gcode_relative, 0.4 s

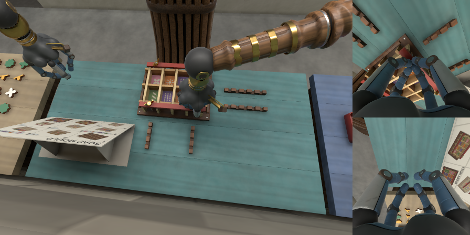R 426 -448 987, 1 0 -100, 71 -70 1, 28, tips 0 -24 178, 24 0 179, 0 24 179, -24 0 179. L 514 120 929, 0 0 -100, 99 13 0, 11, tips 0 16 179, 8 -1 175, -7 -15 177, -13 1 177. Base. Camera 804 114 1604, -32 -9 -94, -11 99 -6

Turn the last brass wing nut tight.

T1 G91 G1 X0.1 Y-0.5 Z-0.2 A0.0 B0.0 C0.0 S28.5
T2 G91 G1 X0.0 Y2.8 Z1.2 A0.1 B0.1 C0.5 S0.0
